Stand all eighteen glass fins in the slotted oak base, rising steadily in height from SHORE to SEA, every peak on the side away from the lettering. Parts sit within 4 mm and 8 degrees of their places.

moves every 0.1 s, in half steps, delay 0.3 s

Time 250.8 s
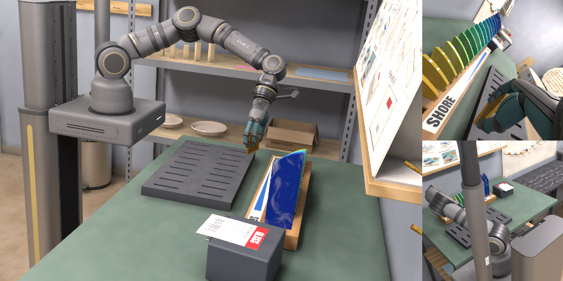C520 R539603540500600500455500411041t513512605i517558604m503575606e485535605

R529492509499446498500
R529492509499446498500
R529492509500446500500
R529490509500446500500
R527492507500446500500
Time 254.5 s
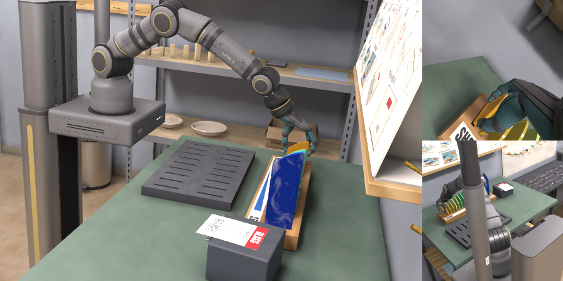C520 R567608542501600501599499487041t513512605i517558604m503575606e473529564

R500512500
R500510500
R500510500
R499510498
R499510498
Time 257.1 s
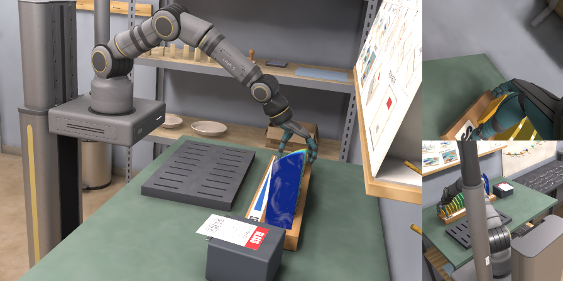C520 R567613542501600501599499487075t513496605i517582606m503585606e474531564

R458414545
R451412548
R453422544
R461436535
R471454525
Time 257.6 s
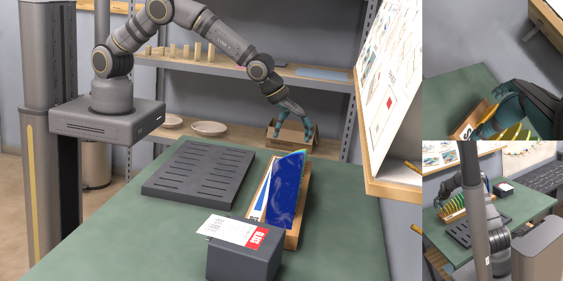C520 R564601548501600501599499487074t513496605i517582606m503583606e469521569

R483472514
R491486509
hold
hold
hold
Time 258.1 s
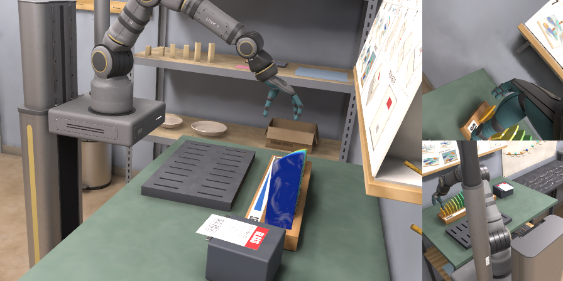C520 R555587555501600500599499487074t513496605i517582606m503583606e459511575

hold
hold
hold
hold
hold
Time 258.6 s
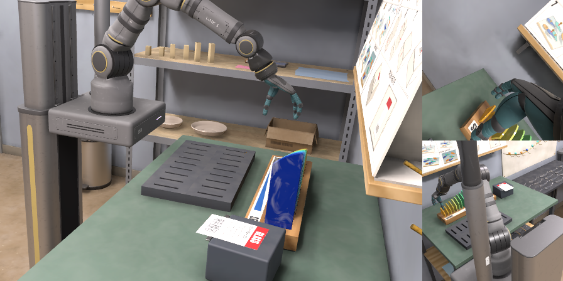C520 R555587555501600501599499487074t513496605i517582606m503583606e459511576

hold
hold
hold
hold
hold
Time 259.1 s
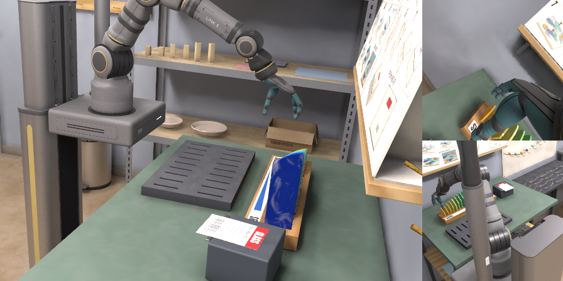C520 R555587555501600501599499487074t513496605i517582606m503583606e459511576

done
